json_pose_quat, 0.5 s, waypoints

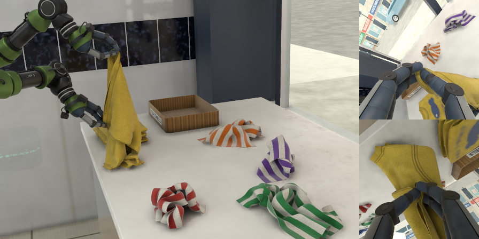R 520 72 155, 72 7 -69, 28 88 38, 0, tips 0 -6 146, 12 4 147, -12 6 147. L 580 53 410, 90 9 -43, -32 -56 -77, 0, tips 0 6 146, 12 -2 147, -12 -6 148. Base. Camera 346 -1485 644, 27 91 -30, 95 -30 -5
{"right": {"position": [0.520, 0.072, 0.155], "rotation": [0.374, 0.208, 0.895, 0.128], "gripper": 0.000, "thumb": [0.000, -0.006, 0.146], "index": [0.012, 0.004, 0.147], "middle": [-0.012, 0.006, 0.147]}, "left": {"position": [0.580, 0.053, 0.410], "rotation": [0.282, -0.760, 0.375, -0.450], "gripper": 0.000, "thumb": [0.000, 0.006, 0.146], "index": [0.012, -0.002, 0.147], "middle": [-0.012, -0.006, 0.148]}, "base": [0.000, 0.000, 0.000]}

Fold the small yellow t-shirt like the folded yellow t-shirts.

{"right": {"position": [0.510, 0.054, 0.160], "rotation": [0.365, 0.160, 0.910, 0.112], "thumb": [0.000, 0.022, 0.130], "index": [0.012, -0.018, 0.135], "middle": [-0.012, -0.014, 0.136]}, "left": {"position": [0.579, 0.057, 0.408], "rotation": [0.326, -0.706, 0.453, -0.437], "thumb": [0.000, -0.020, 0.130], "index": [0.012, 0.017, 0.136], "middle": [-0.012, 0.015, 0.136]}}
